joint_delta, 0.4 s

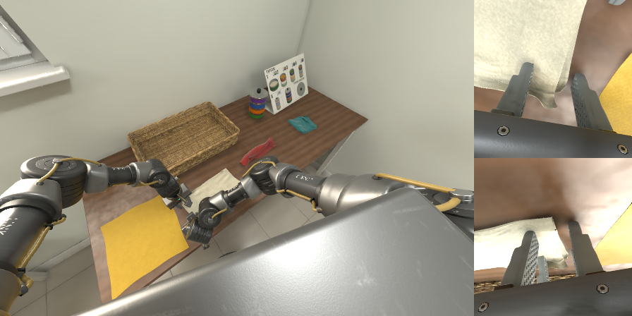R joints 48 -3 -111 84 -30 -69 -59, 394 94 17, 54 19 -82, -40 92 -5, 34. L joints 72 12 -124 79 -46 -11 2, 480 124 14, 3 -6 -100, -39 92 -7, 42. Torso joints 899. Base. Camera 118 -24 786, 56 -19 -81, -32 -95 0

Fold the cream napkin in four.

R506507493503507508501493 L496490502485499507498489 B500500501
